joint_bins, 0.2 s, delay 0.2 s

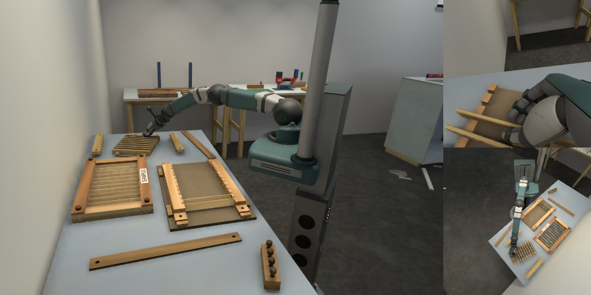R joints 9 81 39 17 75, 887 -91 30, 52 51 -69, 43 -85 -30, 14, tips 15 32 125, 21 61 125, 4 60 125. Torso joints 681. Base. Camera -230 1112 617, 42 -83 -37, -88 -47 5

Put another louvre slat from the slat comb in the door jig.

128 128 128 128 128 16 128 134 128 128 124 128 128 124 128 128 128 128 128
